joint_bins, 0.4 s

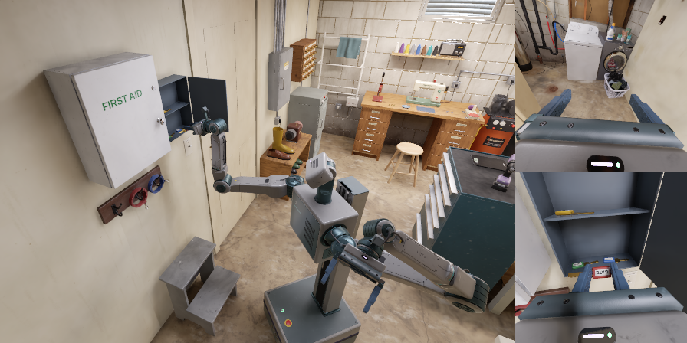R joints 85 28 98 -25 -107 -1, 565 -576 1430, 59 -77 -23, -79 -62 3, 35. L joints 56 121 127 89 -81 -120, 328 515 1378, 81 45 -38, 52 -84 11, 110. Torso joints 631. Camera 694 828 2051, -29 -78 -56, -94 35 0

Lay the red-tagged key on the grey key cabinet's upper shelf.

181 114 67 91 139 122 0 128 128 128 128 128 128 255 128
